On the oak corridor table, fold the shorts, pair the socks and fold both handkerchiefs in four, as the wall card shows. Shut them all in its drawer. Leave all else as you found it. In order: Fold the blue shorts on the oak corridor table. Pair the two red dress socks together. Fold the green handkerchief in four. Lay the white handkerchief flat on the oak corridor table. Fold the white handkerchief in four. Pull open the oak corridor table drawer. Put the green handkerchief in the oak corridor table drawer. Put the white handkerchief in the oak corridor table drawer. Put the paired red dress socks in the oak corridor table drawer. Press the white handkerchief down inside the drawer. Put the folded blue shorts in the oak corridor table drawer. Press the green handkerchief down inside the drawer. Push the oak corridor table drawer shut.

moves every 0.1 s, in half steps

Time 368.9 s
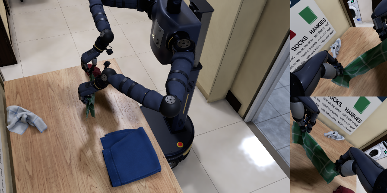C548 R441768532498600491410494457000t513540624i522548625m503548625r488547622l472549609e444708624 L446767485493599507600507500000t514462625i522449626m505450626r487453622l473451609e540720436

R458496488497474503500 L517498494501482503500
R460498487497476503500 L515498495501484503500
R465498486496480500500 L514500497501488503500
R472500489497484501500 L511500498502490501500
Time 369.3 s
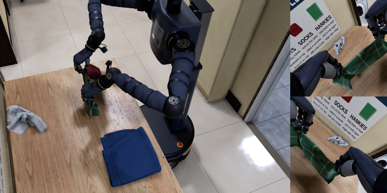C548 R433767529498599488418492443000t513540624i522548625m503548625r488547622l472549609e444709629 L449767484490599508599509511000t514462625i522449626m505450626r487453622l473451609e544720435

R481498493497488501500 L506500500500492500500
R491500496 L504500500
L502500501
hold
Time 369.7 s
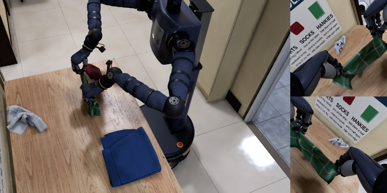C548 R431767528498599488420491440000t513540624i522548625m503548625r488547622l472549609e444709629 L450767484490599507599509514000t514462625i522449626m505450626r487453622l473451609e544721435

hold
hold
hold
hold
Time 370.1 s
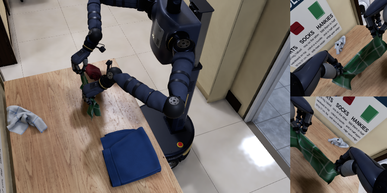C548 R431767528498599488420491440000t513540624i522548625m503548625r488547622l472549609e444709629 L449767483490599507599509514000t514462625i522449626m505450626r487453622l473451609e544721435

R499500502
hold
hold
hold
hold
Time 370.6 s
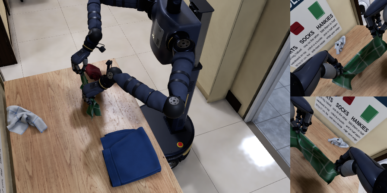C548 R431767529498599488420491440000t513540624i522548625m503548625r488547622l472549609e444709630 L449767484490599507599509514000t514462625i522449626m505450626r487453622l473451609e544721435

R500510500 L498512499
R498524499 L498524499
R498536499 L498536499
R500540500 L500540500
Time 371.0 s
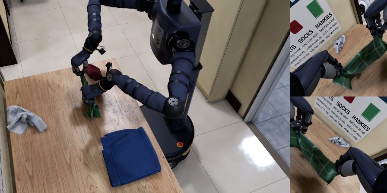C548 R431772528498599488420491440000t513540624i522548625m503548625r488547622l472549609e444712629 L449772483490599507599509514000t514462625i522449626m505450626r487453622l473451609e544722436

R505538504499500504500 L506538502500500504500
R512536507496500505500 L513536505500500506500
R524534511495500507500 L524534509499498508500
R531532514495502509500e503524510 L532532512498498510500
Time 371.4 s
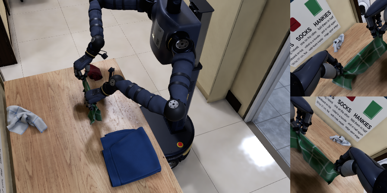C548 R433780530495599486421488440000t513540624i522548625m503548625r488547622l472549609e445718630 L451780484487599507598512514000t514462625i522449626m505450626r487453622l473451609e547726436

R533532515493502508500 L534530513499500513500
R531530514493500508500 L532530512499500513500
R529530513495500509500 L532530512498498510500
R529530513495500509500 L532530512498498510500
